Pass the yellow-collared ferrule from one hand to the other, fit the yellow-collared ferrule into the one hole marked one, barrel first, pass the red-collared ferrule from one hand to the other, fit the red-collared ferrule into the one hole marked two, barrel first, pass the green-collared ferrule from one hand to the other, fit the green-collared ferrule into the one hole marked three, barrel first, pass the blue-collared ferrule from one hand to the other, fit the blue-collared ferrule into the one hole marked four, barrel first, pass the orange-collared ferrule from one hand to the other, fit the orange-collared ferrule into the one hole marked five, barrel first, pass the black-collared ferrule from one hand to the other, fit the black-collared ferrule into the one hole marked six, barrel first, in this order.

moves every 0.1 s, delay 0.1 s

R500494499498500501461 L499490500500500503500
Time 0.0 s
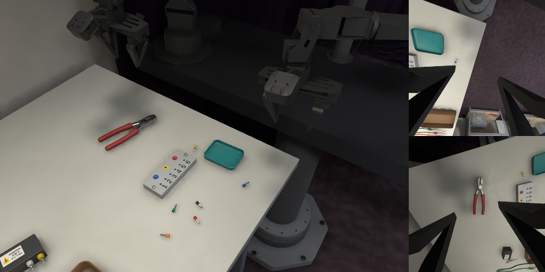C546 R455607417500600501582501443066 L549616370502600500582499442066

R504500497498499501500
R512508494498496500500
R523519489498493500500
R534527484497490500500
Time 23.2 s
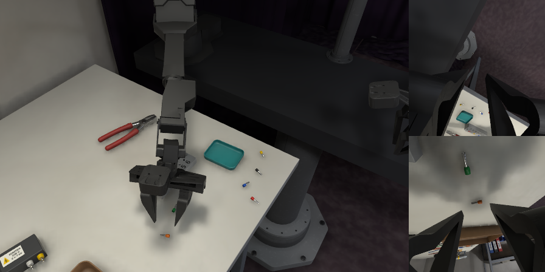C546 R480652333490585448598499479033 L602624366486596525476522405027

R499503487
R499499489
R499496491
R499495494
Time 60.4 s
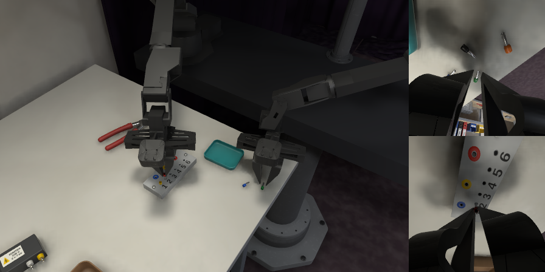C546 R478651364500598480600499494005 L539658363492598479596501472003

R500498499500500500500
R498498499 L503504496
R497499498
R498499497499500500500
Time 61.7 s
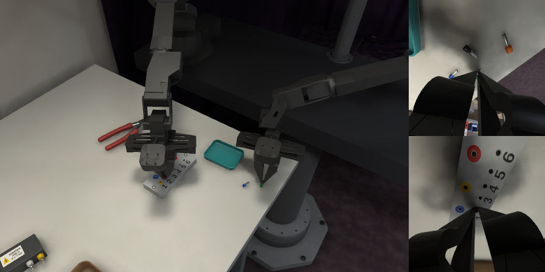C546 R478653364500598481600499495005 L539658363492598479596502471002

hold
hold
hold
R499493495498500500510
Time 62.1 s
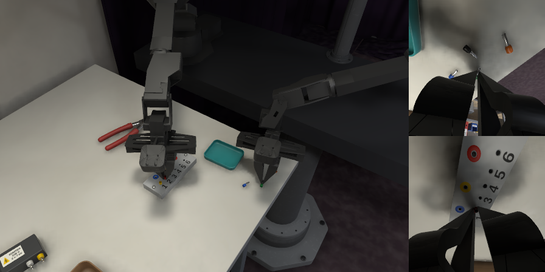C546 R478653364500598482600499495005 L539658363492598479596502471002

R499493495498500500508
hold
hold
R499481494497500500500 L500491497500499501500
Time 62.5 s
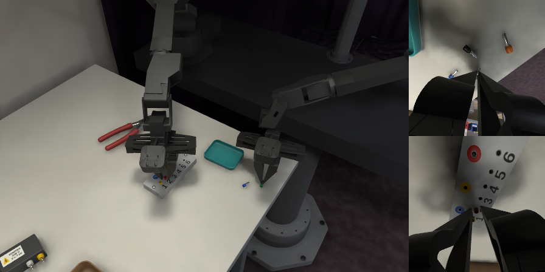C546 R478654364500598482600499495013 L539658363492598479596502471002

R500460493495500500500 L495468500500501504500
R503440494495498498500 L489452501498503508500
R506420495497495494500 L481442502494507513500
R510415497500492489510 L472442502489510519500
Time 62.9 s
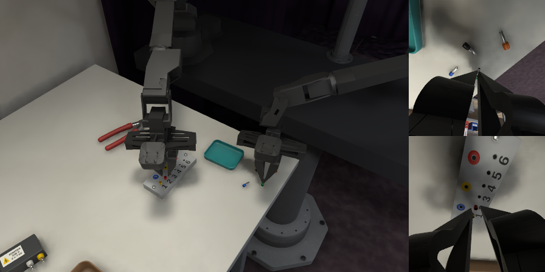C546 R479646364503599484600497497013 L539653363490597478595503469003

R513425502504490485500 L467452504486512521500
R515435505507490483500 L468468504485512519500
R516440506507489481500 L470482502484512517500
R516454507506490483500 L470487499483512516500
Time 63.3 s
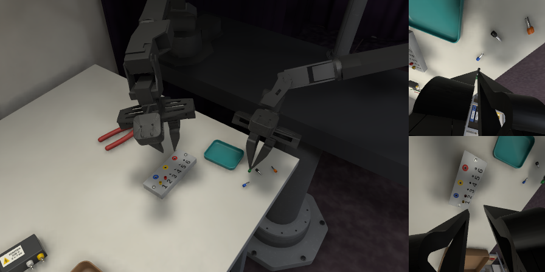C546 R484626366521598494598479507023 L530646364470589465589513456003

R515466507502492488500 L470488498482511515500
R511477505499496493500 L469488499481511515500
L468484501480511515500
L466480501480511516500
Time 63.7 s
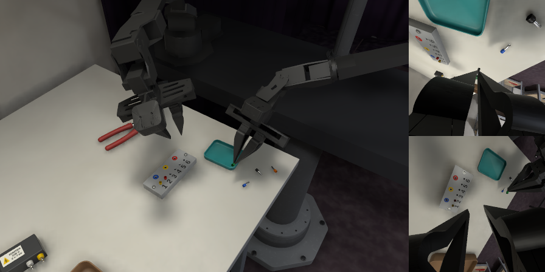C546 R487621368531595500594469511023 L521644362452574453581517444003

R504486500497499499500 L466479501479510515500
L465478501479509515500
L467478501478508515500
L467477501477508515500
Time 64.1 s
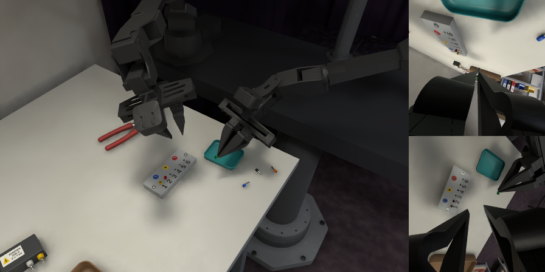C546 R487621368532595500594468512023 L512641362439555443574514434003

L467476501477507514500
L466475500477506514500
R502486500 L465473498477505514500
L466473496480505513500
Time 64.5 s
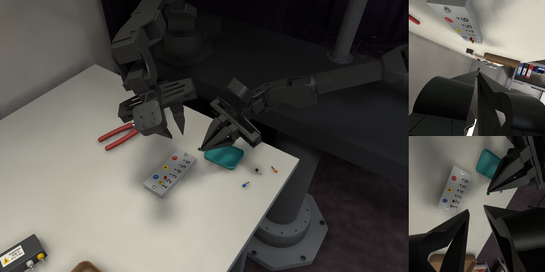C546 R487621368532595500594468512023 L502637361429531437568506427003

L469474494486504510500
L475477492
hold
L491484494499500503500
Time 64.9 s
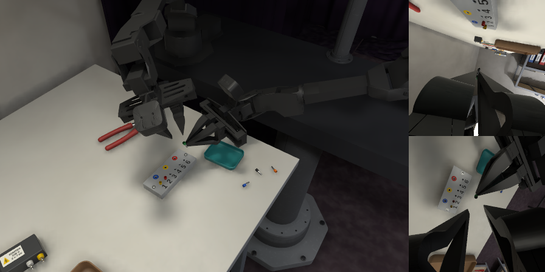C546 R487621368532595500594468512023 L494634360425519437565500424003

hold
hold
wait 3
R501493498496499500497
R500500496
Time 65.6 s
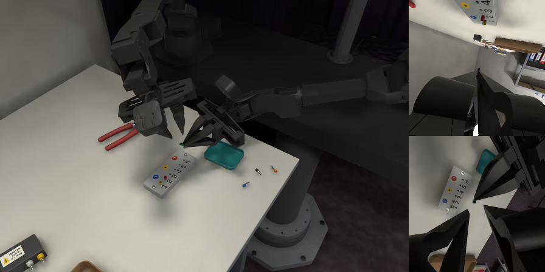C546 R487622368532595500594468512023 L494634359425519436565500424003

R503502497
R506502499
R508501500
R509496500
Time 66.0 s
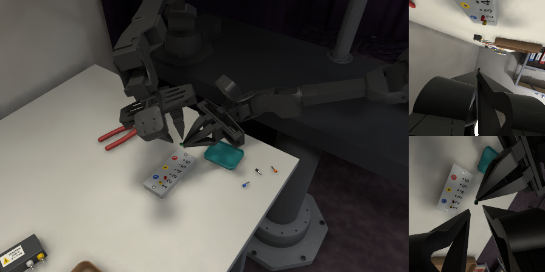C546 R488626368532595500594468512020 L494634359425519436565500424003

R507491500
R505488499
hold
R502483498
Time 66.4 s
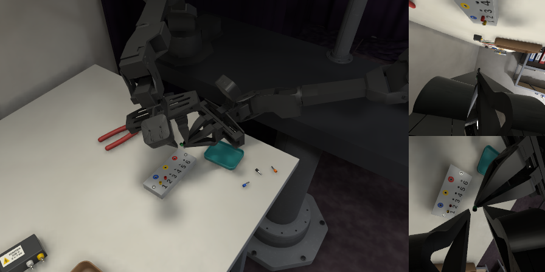C546 R489629369532595500594468512020 L494634359425519436565500424003

hold
R502483498496500500495
hold
R502482498
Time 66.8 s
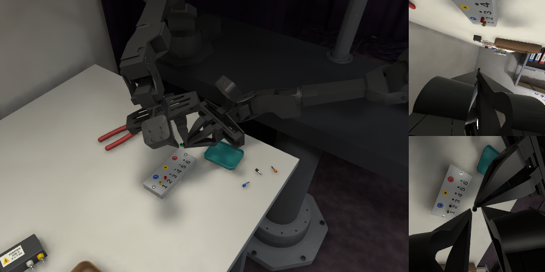C546 R490629369532595500594468512015 L494634359425519436565500424003

hold
hold
hold
R501483499
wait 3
R500482499496500500484
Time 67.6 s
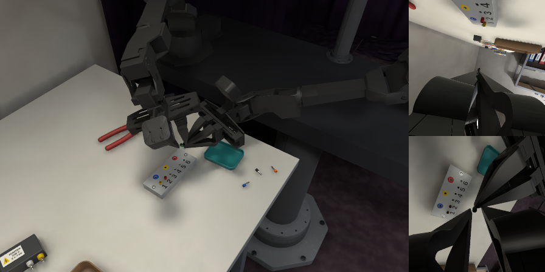C546 R490630369532595500594468512015 L494634359425519436565500424003

hold
R502481498
hold
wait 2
R502481498496499500510
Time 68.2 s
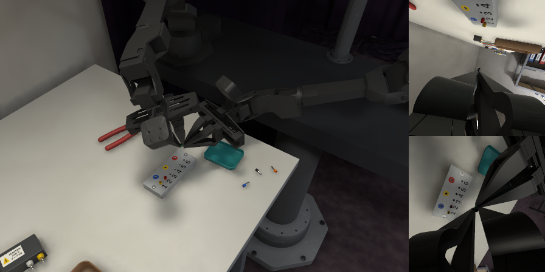C546 R489630369532595501594468512005 L494634359425519437565500424002

R502481498496499500508
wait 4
R502482498
R503482498
R504483498
hold
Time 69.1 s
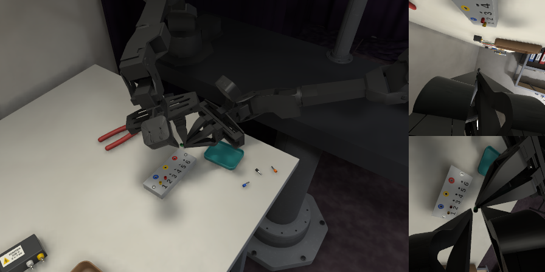C546 R489630369532595501594468512013 L494634359425519437565500424003

hold
hold
R503482498496500500486
hold
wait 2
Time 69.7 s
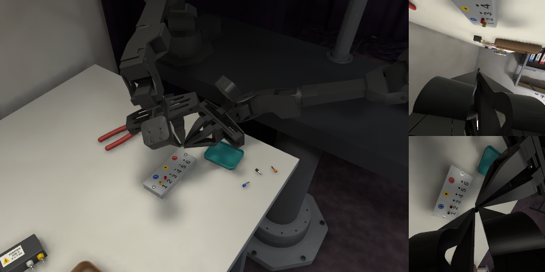C546 R489630369532595501594468511005 L494634359425519437565500424003

hold
hold
L497484500499500503514
hold
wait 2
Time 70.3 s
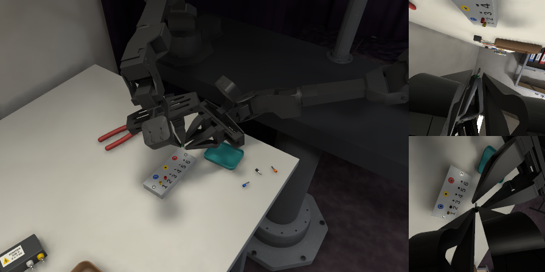C546 R490630369532595501594468512005 L494634359425519437565500424017

R499479497495500501500 L502482503500500503500
R494473494494502503500 L511476510500500504500
R488475493493504507500 L521475514503500501500
R485485493491507512500 L527470516508500498500
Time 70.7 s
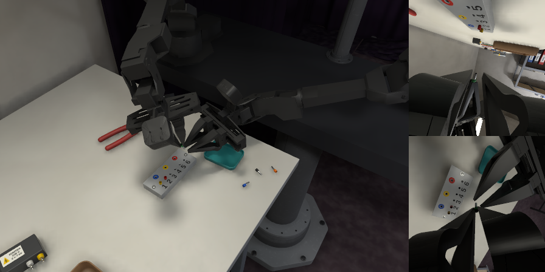C546 R488630369529596500595471510005 L497638360426522436565499424017

R484496493488509516500 L529472513513501493511
R486506494487510518500 L529481506516501490500
R489512494487509517500 L526486500518501488500
R490513494488507515500 L524487498518500488500
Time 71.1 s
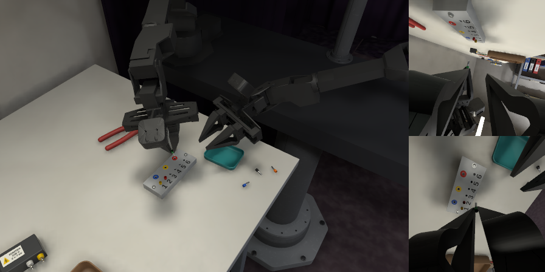C546 R483637368511599490599489501005 L507638364430541442564501423028

R491516496491505512500 L522487498519499488500
R494519498494503507500 L521486499519499489500
R498515498497501504500 L520486501519499489500
R500508498 L520486501519499489500
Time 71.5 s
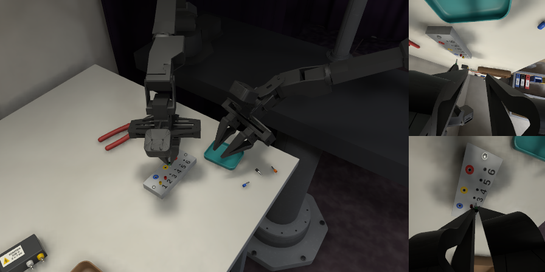C546 R481645368501599485600499497005 L515642364440564451565502424028

L519485502519499489500
L517482501519498489500
L516481501519498489500
L514480501519498490500
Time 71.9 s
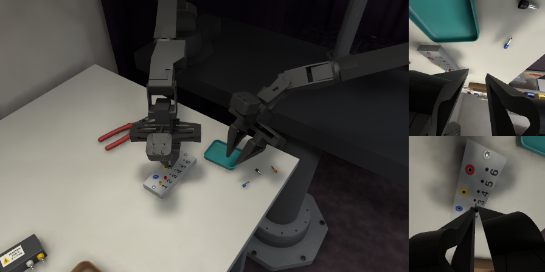C546 R481647368500599485600499497005 L523645364454582465565504424028

L514485502518498489500
L516495502517498488500
L514502501515499488500
L509507500512499491500
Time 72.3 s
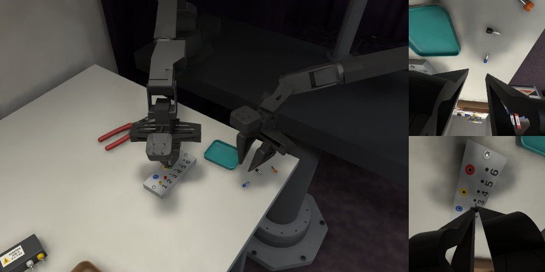C546 R481647368500599485600499497005 L529648365470593481567507426028

L503508498508499495500
L499503499
L497496500502499501500
hold
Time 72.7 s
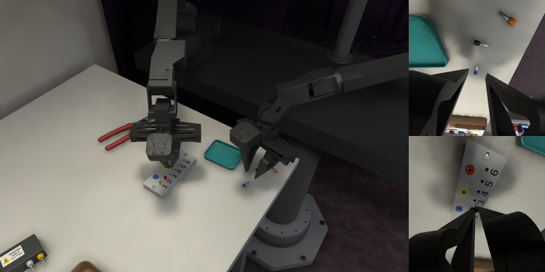C546 R481647368500599485600499497005 L531652365476596488568508427028

hold
R499498498 L492497498500500502490
R498500499 L488502496
R497502499 L488506495
R497502499 L490505494
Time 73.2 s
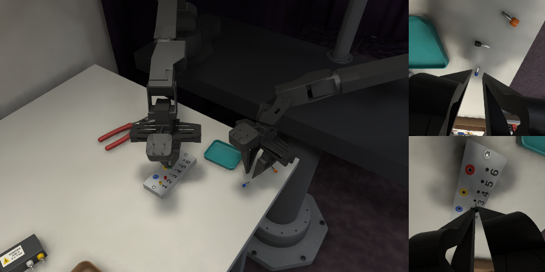C546 R481648368500599485600499497005 L530654365476596488568508427018

R497502498 L491502495
R497501498 L491500496
R498501498 L492499498500500502500
R498500498 L494498498500500502495
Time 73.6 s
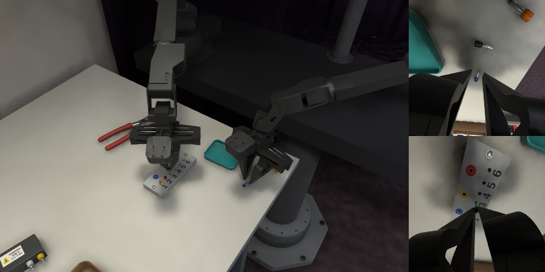C546 R480650368500599485600499497005 L529658363477596488568507427017

R499500498498500500500
R500499498 L495498498500499501483
R499499499499500500500
R498499500500500500500
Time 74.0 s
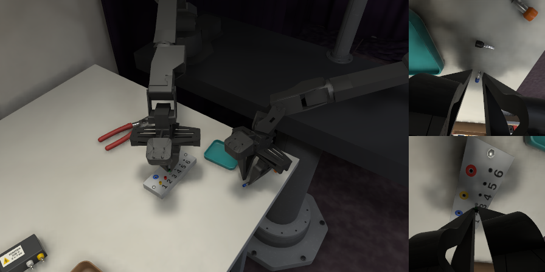C546 R480651368500599484600499497005 L529658364476596488568507427003

R497499500
R496500499500501500500
R496500498499501500500
R497500497
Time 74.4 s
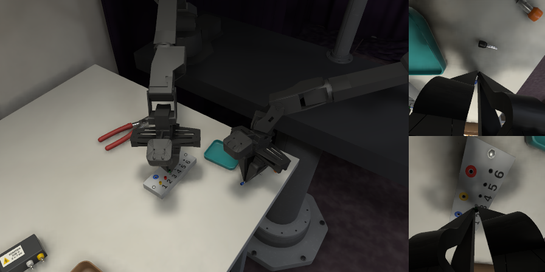C546 R480652368500599485600499497005 L528658364476596488568507427003

R498500497499500500500
R498499498
R498499498
R498499498
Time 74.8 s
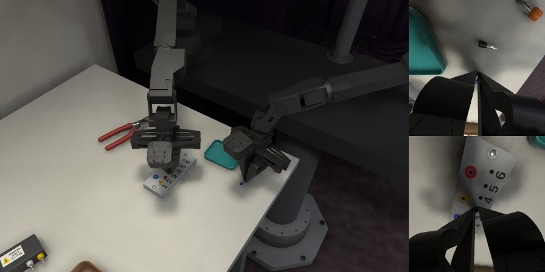C546 R480653368500599485600499497005 L528658364476596488568507427003

hold
hold
R497499499500501500510
R497499499500501500508
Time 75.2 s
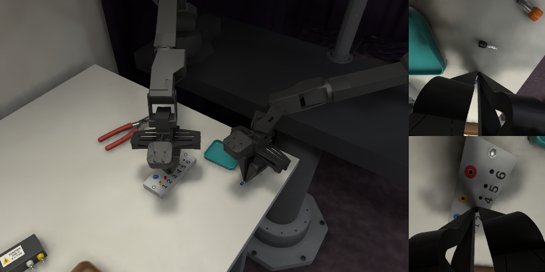C546 R480653368500599485600499497008 L528658364476596488568507427003

hold
R499496498499500500500
R499484496498500500500 L496486497500500502500
R500464493495500500500 L492465500500500505500
R500449492495498497500 L486447501499502508500
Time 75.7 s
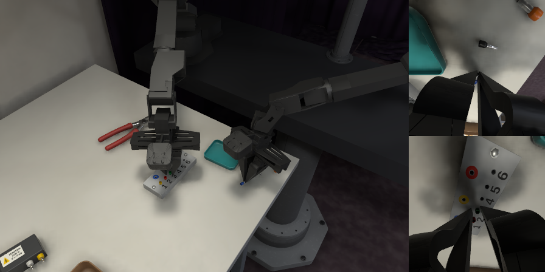C546 R480654368500599486600499497013 L529658364477596488568507427003

R501440490496496491500 L477432502497505514500
R500441490498494485510 L467425503495508519500
R499452493501494481500 L462431505493510522500
R498460495501494479500 L460446505491511522500
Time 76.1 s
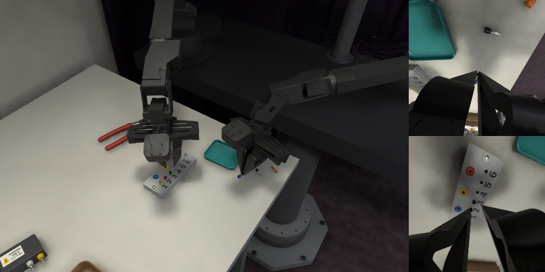C546 R481643367511599488599489503023 L524647364469594486564510423003

R499469496502493478500 L460461505490511521500
R501474497502492477500 L461467504489511520500
R502473496501492477500 L461468502489510520500
R501473497501492477500 L461470501488509519500
